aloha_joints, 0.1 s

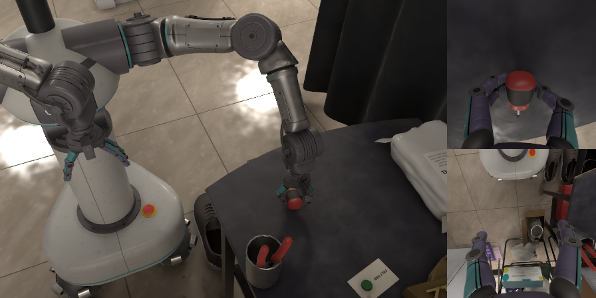R joints 147 -3 53 95 -27 -65 -29, 275 26 748, 0 0 -100, 0 100 0, 83, tips 0 -50 96, 8 49 97, -8 49 97. L joints 117 55 16 78 125 43 -108, 342 397 529, 7 -1 -100, -29 -96 -1, 27, tips 0 18 95, 8 -21 96, -8 -20 97. Torso joints 18. Camera 767 62 1297, -61 24 -75, 38 93 -1
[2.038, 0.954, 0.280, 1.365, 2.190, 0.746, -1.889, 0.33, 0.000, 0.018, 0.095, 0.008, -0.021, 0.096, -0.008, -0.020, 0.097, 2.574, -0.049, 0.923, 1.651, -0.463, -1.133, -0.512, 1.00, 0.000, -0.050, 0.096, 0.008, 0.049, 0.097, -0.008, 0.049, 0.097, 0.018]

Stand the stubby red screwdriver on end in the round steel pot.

[2.278, 0.999, 0.139, 1.531, 2.121, 0.656, -1.807, 0.15, 0.000, -0.015, 0.071, 0.008, 0.011, 0.081, -0.008, 0.013, 0.080, 2.575, -0.048, 0.924, 1.651, -0.463, -1.134, -0.512, 1.00, 0.000, -0.050, 0.096, 0.008, 0.049, 0.097, -0.008, 0.049, 0.097, 0.018]
